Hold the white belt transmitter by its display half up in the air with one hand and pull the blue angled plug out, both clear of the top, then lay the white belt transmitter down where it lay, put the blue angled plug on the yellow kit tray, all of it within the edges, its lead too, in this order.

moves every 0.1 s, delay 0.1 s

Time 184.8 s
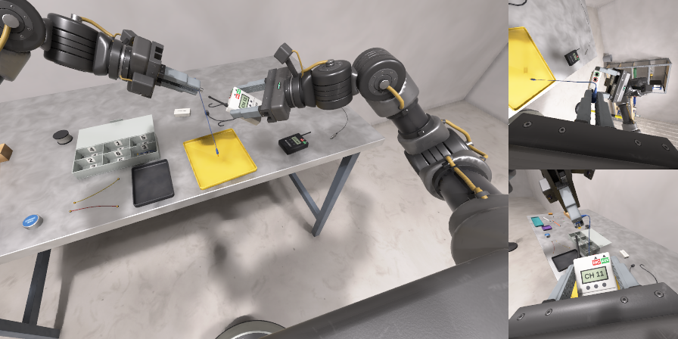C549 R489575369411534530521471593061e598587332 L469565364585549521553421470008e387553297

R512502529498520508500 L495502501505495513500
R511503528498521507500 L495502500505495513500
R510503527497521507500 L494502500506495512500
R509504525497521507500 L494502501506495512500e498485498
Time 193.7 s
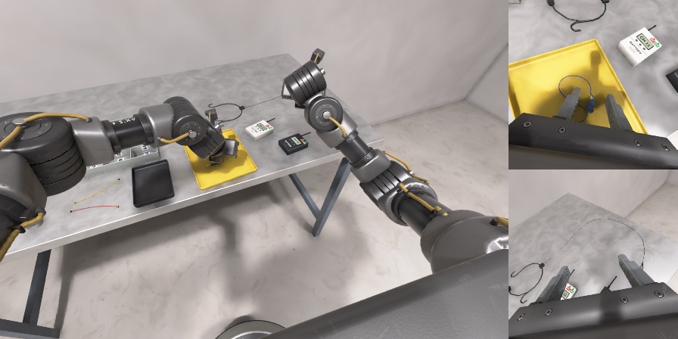C549 R538598410518562577597500477088e578606327 L477633384512579560598500480046e419560308

L500498499
L499492497
L498485494500500500508
L496475490
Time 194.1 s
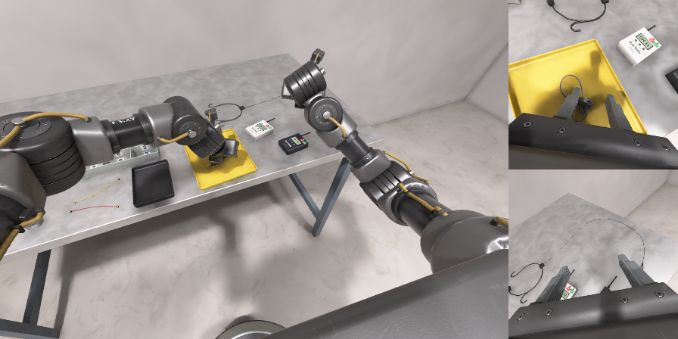C549 R538598410518562577597500477088e578606327 L477632383513579560598500480046e419559308

L494467486500500500521
L489461481e481470495
L486458477500500500503
L481459474
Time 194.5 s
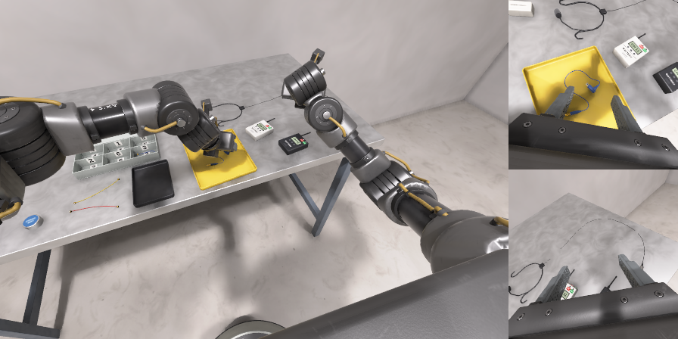C549 R538598410518562577597500477088e578606327 L475621378513579560598499480067e413552308

L478463472
L477470474
L480477478
L487487487
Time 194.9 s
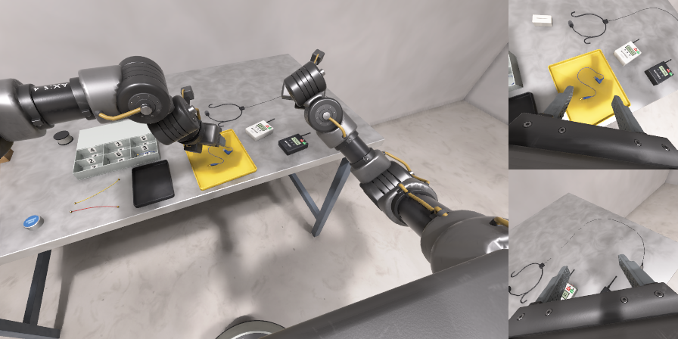C549 R538598410518562577597500477088e578607327 L467607368513579561598500480070e402541304

L495495494
hold
hold
hold
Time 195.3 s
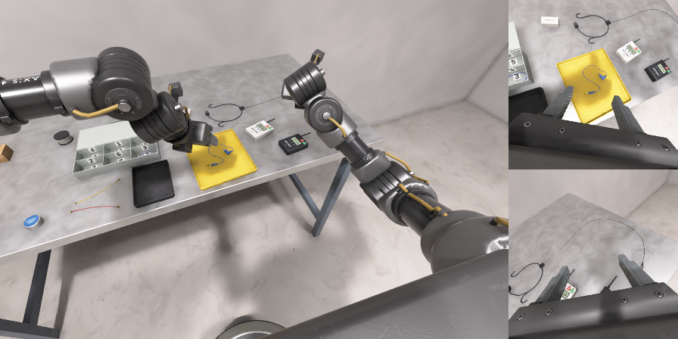C549 R538598410518562577597500477088e578607327 L464604365513579560598500480070e399539302

hold
hold
hold
hold
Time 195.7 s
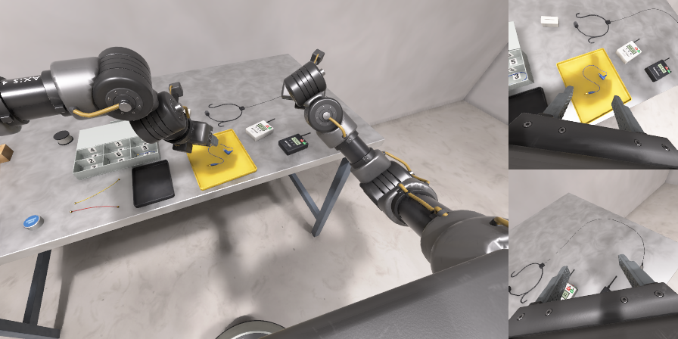C549 R538598410518562577597500477088e578607327 L464604365512579560598500480070e399539302

hold
hold
hold
hold
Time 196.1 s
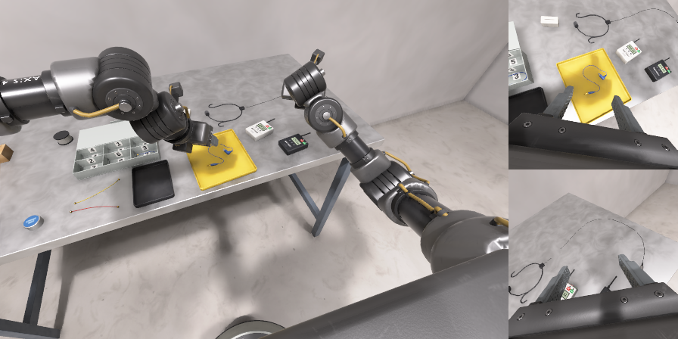C549 R538598410518562577597500477088e578607327 L464604365512579560598500480070e399539302

done
